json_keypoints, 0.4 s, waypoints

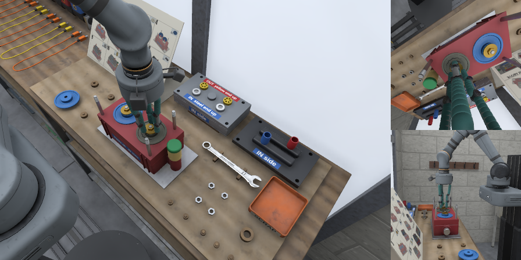R 405 -4 995, 0 0 -100, -22 98 0, 27. Base. Camera 155 -365 1560, 46 37 -81, 65 -76 2
{"arm": {"points": [404.1, -3.3, 1114.6, 409.7, -26.5, 994.6, 399.5, 19.3, 994.5]}, "base": [0.0, 0.0, 0.000]}

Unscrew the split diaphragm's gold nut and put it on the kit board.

{"arm": {"points": [403.9, -3.4, 1112.7, 410.8, -17.6, 992.8, 398.8, 10.7, 992.6]}, "base": [0.1, 0.0, 0.000]}
